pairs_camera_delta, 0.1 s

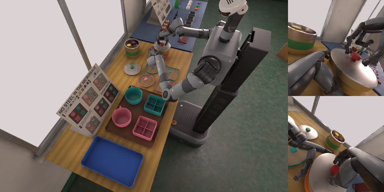R 162 -462 1371, 2 56 83, -94 -28 21, 39, tips 17 19 123, 26 75 124, 6 74 124, -13 40 67. L 138 -396 1428, 69 -21 70, 64 64 -43, 96, tips 17 37 106, 32 -130 106, 6 -131 107, -21 -131 103. Base. Camera 1026, -1 -56 -83

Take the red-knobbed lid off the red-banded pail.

R: position x=+0 y=+0 z=+0 grip=-7 thumb thumb_x=+0 thumb_y=+4 thumb_z=+0 index index_x=+0 index_y=-4 index_z=+0 middle middle_x=+0 middle_y=-5 middle_z=+0 ring ring_x=+0 ring_y=+1 ring_z=-1 | L: position x=+0 y=+0 z=+0 rotation rx=-0.1 ry=-0.1 rz=+0.1 thumb thumb_x=+0 thumb_y=-1 thumb_z=+0 index index_x=+0 index_y=-1 index_z=+0 middle middle_x=+0 middle_y=+0 middle_z=+0 ring ring_x=+0 ring_y=+1 ring_z=+0 | base forward=+0 left=+0 turn_left=+0.0
